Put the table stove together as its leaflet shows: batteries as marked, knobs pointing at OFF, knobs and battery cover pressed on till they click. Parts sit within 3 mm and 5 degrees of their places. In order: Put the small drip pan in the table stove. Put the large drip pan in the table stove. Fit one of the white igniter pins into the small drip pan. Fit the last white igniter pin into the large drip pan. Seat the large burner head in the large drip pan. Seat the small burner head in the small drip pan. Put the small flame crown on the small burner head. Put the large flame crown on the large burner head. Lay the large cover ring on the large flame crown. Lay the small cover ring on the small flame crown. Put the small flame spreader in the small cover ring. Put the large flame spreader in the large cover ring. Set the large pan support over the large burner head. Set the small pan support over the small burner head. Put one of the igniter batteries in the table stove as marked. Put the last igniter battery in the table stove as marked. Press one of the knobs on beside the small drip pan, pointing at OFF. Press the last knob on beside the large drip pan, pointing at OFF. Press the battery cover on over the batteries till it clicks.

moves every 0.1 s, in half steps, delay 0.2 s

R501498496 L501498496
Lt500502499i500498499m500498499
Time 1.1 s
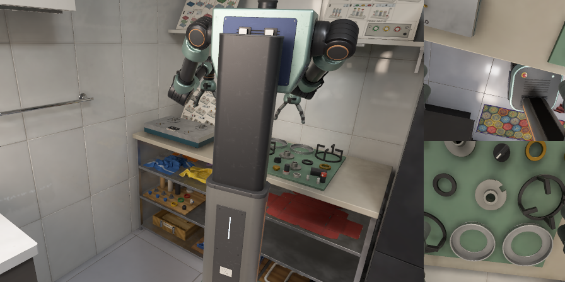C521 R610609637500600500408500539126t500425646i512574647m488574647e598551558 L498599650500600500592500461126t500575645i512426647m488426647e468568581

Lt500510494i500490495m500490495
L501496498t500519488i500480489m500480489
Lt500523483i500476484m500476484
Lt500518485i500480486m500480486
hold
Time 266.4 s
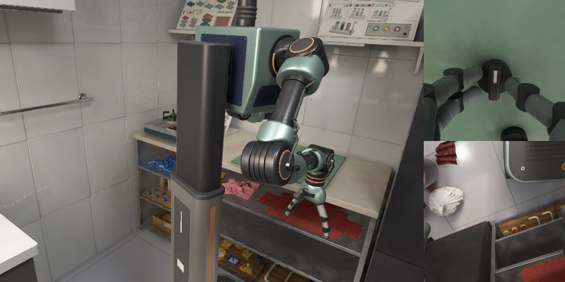C521 R586647457500600500442500582126t500425646i512574647m488574647e534570400 L598658622500600500533500405021t500519646i512481647m488480647e534582577

Lt500494500i500506500m500506500
Lt500494500i500506500m500506500
Lt500499500i500501500m500503500
L498500499t500492496i500507497m500506497
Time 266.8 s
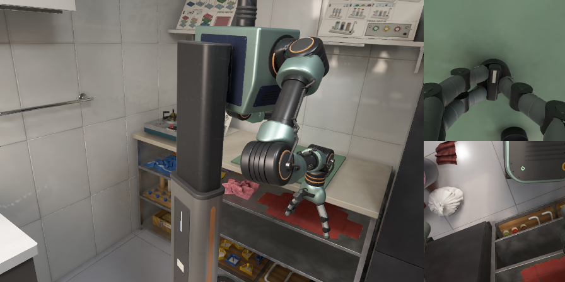C521 R586647457500600500442500582126t500425646i512574647m488574647e534570400 L598658622500600500532500405010t500513646i512487647m488485647e534582577

Lt500484491i500513493m500512494
Lt500478487i500518491m500516492
Lt500479489i500517492
hold
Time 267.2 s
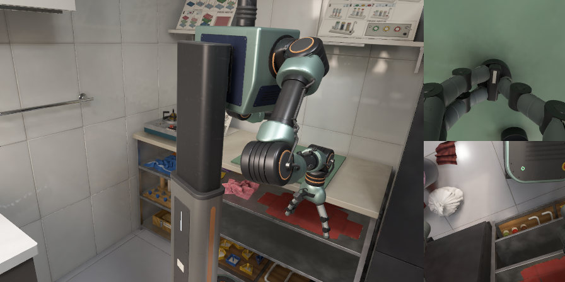C521 R586647457500600500442500582126t500425646i512574647m488574647e534570400 L598658622500600500533500405007t500511645i512488647m488487646e534582577

hold
L493484502500498500500
L482470507
L453464520500494500500
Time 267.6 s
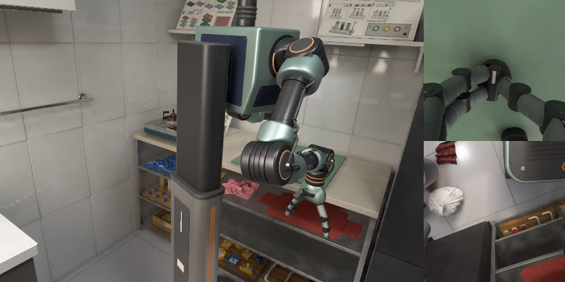C521 R586647457500600500442500582126t500425646i512574647m488574647e534570400 L598658622500600500533500405006t500511645i512488647m488487646e534582577

L426468529500490500500
L406476539502486501500
L398480543502486501500
L394484545500486500500
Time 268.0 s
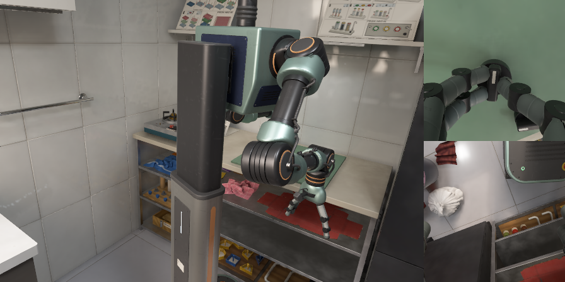C521 R586647457500600500442500582126t500425646i512574647m488574647e534570400 L587651627500600501538501407006t500511645i512488647m488487646e526586578

L394482545500486500500
L397482545502486501500
L398482543500486503500
L395484544499484502500
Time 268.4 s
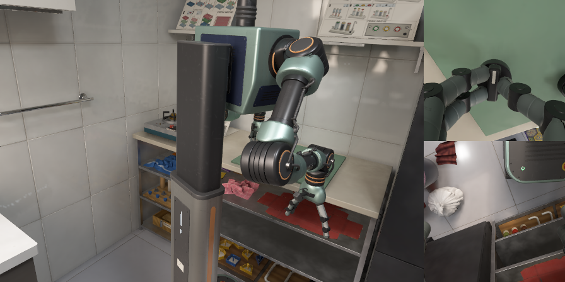C521 R586647457500600500442500582126t500425646i512574647m488574647e534570400 L566648636500600502547502412006t500511645i512488647m488487646e507590583

L395484544500484500500
L395482544502486501500
L396482542502486501500
L398482543500486500500
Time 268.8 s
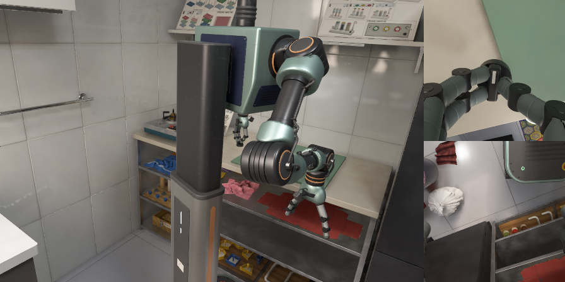C521 R586647457500600500442500582126t500425646i512574647m488574647e534570400 L544645645499600502556502417006t500511645i512488647m488487646e487586592

L395482544500486500500
L398482543502486501500
L394482545502484501500
L395482544500484500500
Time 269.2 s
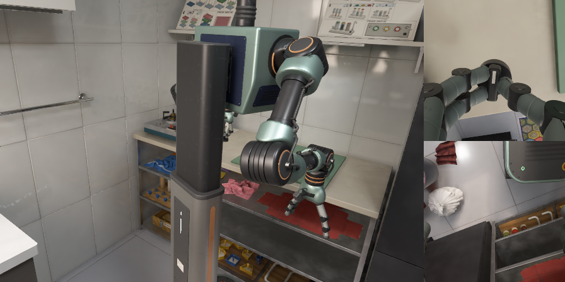C521 R586647457500600500442500582126t500425646i512574647m488574647e534570400 L523641655498600502564503423006t500511645i512488647m488487646e468574600

L395482544500486500500
L395484544502486501500
L396484542502486501500
L397482541502486501500
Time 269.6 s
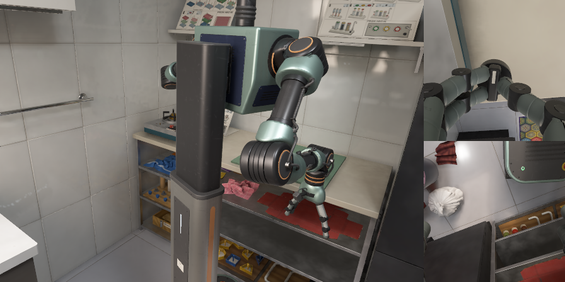C521 R586647457500600500442500582126t500425646i512574647m488574647e534570400 L501638664497600503572504431006t500511645i512488647m488487646e453556607

L399482542502486501500
L405486541500486500500
L411490539500486500500
L434498528500490503500
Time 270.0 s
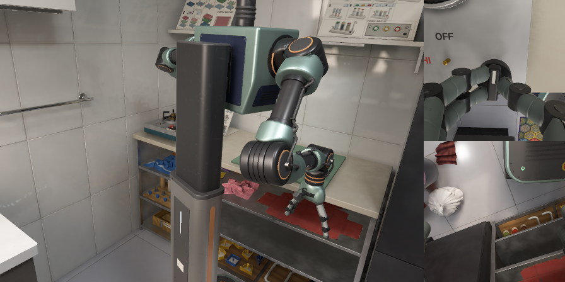C521 R585647457500600500442500582126t500425646i512574647m488574647e534570400 L480635673496600503579505438006t500511645i512488647m488487646e448536613

L457506518500494503500
L481508506
hold
hold
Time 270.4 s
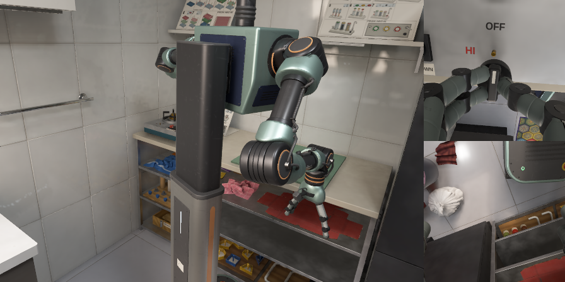C521 R585647457500600500442500582126t500425646i512574647m488574647e534570400 L468636679496600503582505444006t500511645i512488647m488487646e448536613

hold
hold
hold
L502498497
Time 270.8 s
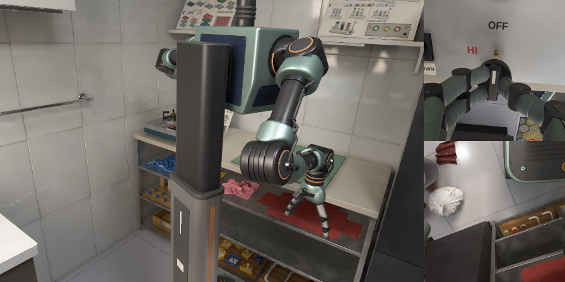C521 R586647457500600500442500582126t500425646i512574647m488574647e534570400 L468636679495600503582505443006t500511645i512488647m488487646e448538612

hold
hold
hold
L509498514501498498500
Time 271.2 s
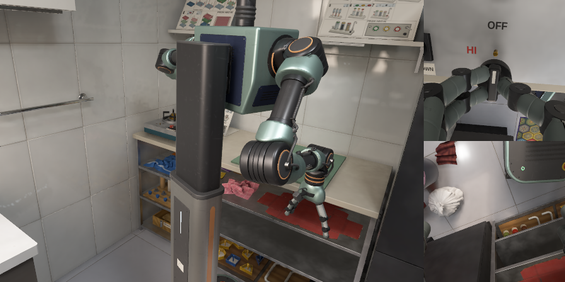C521 R585647457500600500442500582126t500425646i512574647m488574647e534570400 L468636679495600503582505444006t500511645i512488647m488487646e448538612

L518500526502496497500
L519506522
L510506513
L506502505
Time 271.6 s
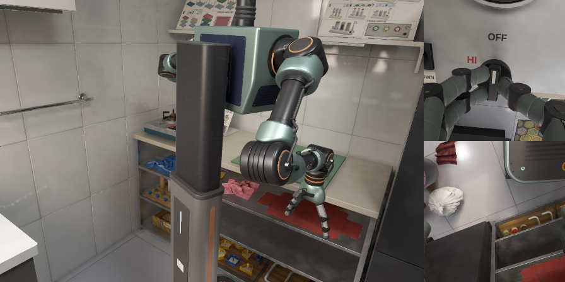C521 R585647457500600500442500582126t500425646i512574647m488574647e534570400 L470636682497600504583505445006t500511645i512488647m488487646e450543612

hold
hold
hold
L501498498501498498500
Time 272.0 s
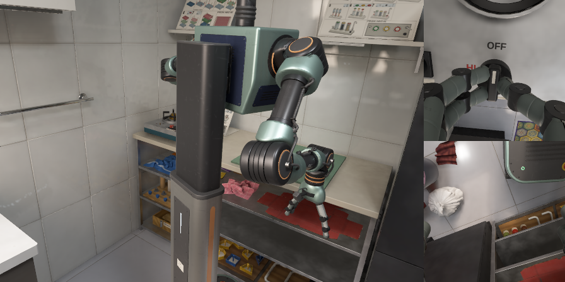C521 R586647457500600500442500582126t500425646i512574647m488574647e534570400 L471637684497600504583505445006t500511645i512488647m488487646e452547611

L501502498
L500504497500498500500
L500506497
L500508497500498500500
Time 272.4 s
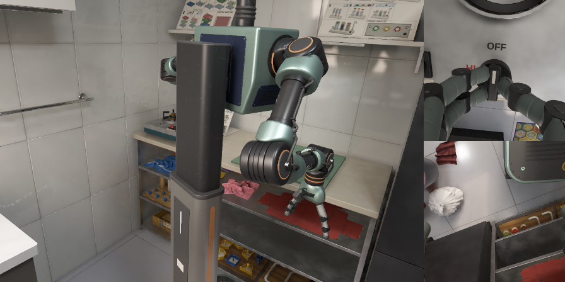C521 R585647457500600500442500582126t500425646i512574647m488574647e534570400 L471638684497600504584504446006t500511645i512488647m488487646e452547611

L500510497
L501510498
L501510498
L501508498
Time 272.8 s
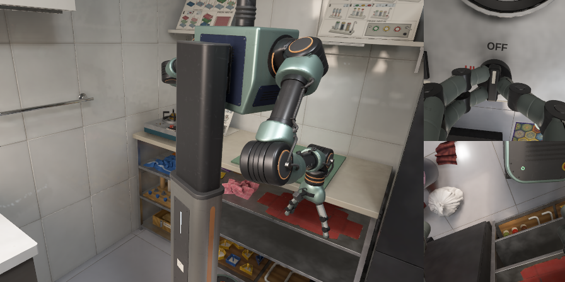C521 R586647457500600500442500582126t500425646i512574647m488574647e534570400 L471640684497600504584504447006t500511645i512488647m488487646e453550611

L501508498
L501508498
L500512497
L500516497
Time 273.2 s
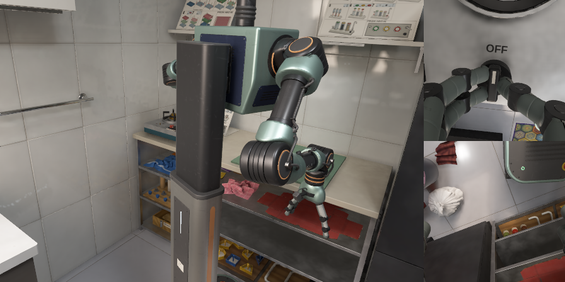C521 R586647457500600500442500582126t500425646i512574647m488574647e534570400 L471642684497600504584504447006t500511645i512488646m488487646e455552610

L500520497t500481491i500518492
L500524497
L500528497t500480490i500517493
L501532498
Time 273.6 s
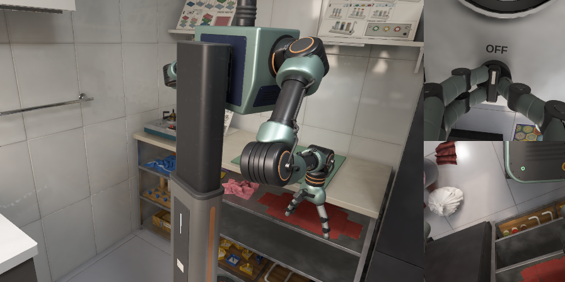C521 R586647456500600500442500582126t500425646i512574647m488574647e534570400 L471642684497600505584505447006t500510645i512488646m488487646e456554610

L500536497
L499504504500500500500
hold
hold
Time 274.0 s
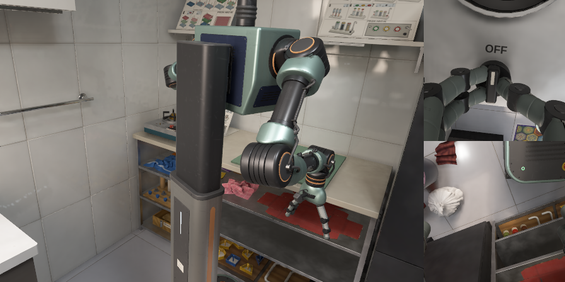C521 R586648456500600501442500582126t500425646i512574647m488574647e533570400 L471643683497600505584506447006t500509644i512487646m488486645e457555610

L499504504
L499506504500500500500
hold
L500502503
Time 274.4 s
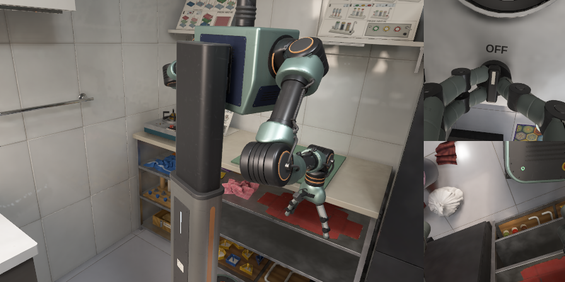C521 R586647457500600500442500582126t500425646i512574647m488574647e534570400 L471642684497600505584505447006t500510644i512488647m488487646e455553610

hold
hold
hold
Lt500486493i500512495m500511496
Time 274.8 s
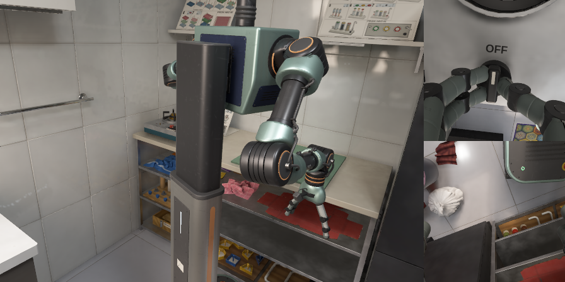C521 R586647457500600500442500582126t500425646i512574647m488574647e534570400 L471642684497600504584505447006t500510644i512488647m488487646e455553610

L499504504t500496498i500504499m500503499
Lt500501500i500499500m500499500
Lt500502500i500498500m500498500
Lt500503500i500496500m500496500
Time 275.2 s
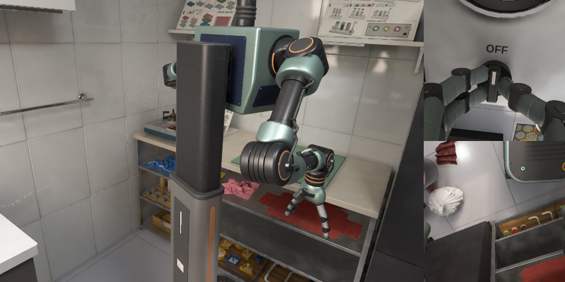C521 R586647457500600500442500582126t500425646i512574647m488574647e534570400 L471642684497600504584505447008t500511645i512487647m488486646e455553610

L500504503t500505500i500495500m500495500
Lt500516501i500487500m500487501
Lt500521501i500487500m500488501
Lt500522501
